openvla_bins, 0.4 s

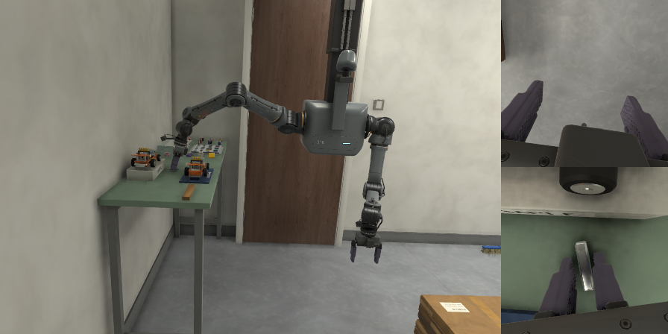R -403 -1 1756, -30 94 18, -24 -25 94, 23. L 508 411 1491, -5 97 25, -100 -5 3, 94. Base. Camera 1325, 5 -97 -25

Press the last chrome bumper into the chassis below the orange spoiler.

127 133 129 128 128 128 1 128 128 128 128 128 128 255 128 128 128
